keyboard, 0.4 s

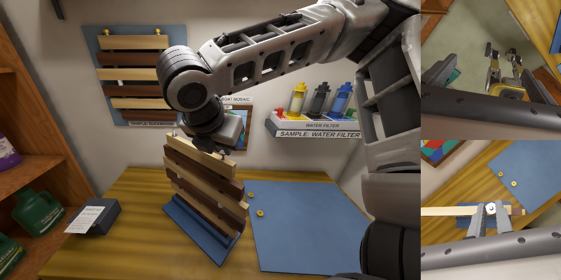R 31 188 302, 30 80 52, 86 0 -51, 17. L -340 134 38, 0 100 0, 85 0 53, 110. Base. Head -32 29. Camera 579, 0 48 88, 100 0 0

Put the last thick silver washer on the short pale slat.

R> f13 x17
